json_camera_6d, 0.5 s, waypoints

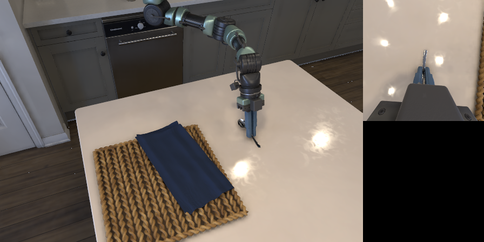R 240 42 908, 13 90 42, -92 26 -29, 6. Camera 666, 1 -73 -69
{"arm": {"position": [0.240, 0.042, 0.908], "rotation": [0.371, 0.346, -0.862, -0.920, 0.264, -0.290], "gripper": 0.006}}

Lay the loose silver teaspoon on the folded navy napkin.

{"arm": {"position": [0.236, 0.018, 0.881], "rotation": [0.370, 0.346, -0.862, -0.920, 0.264, -0.289], "gripper": 0.004}}
